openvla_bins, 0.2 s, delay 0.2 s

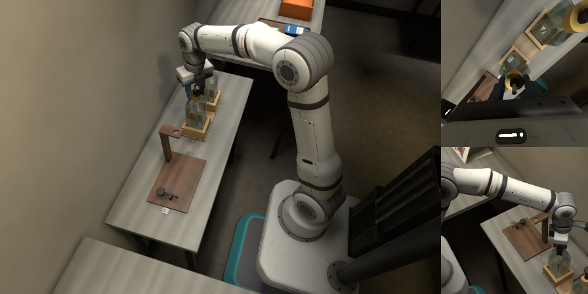R -89 -190 1005, -4 55 83, 85 -41 32, 39. Camera 948, 5 -55 -83

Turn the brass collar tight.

129 128 128 125 171 195 71
